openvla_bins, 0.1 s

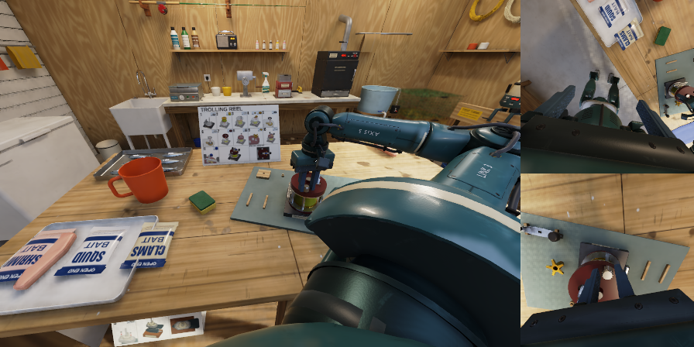R 146 41 545, 0 83 56, -98 11 -17, 27. L -251 -81 85, 0 82 57, 68 -42 60, 110. Base. Head -47 35. Camera 494, 0 -82 -57

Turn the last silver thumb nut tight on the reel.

128 128 128 128 128 128 0 128 128 128 128 128 128 255 128 128 128 128 128
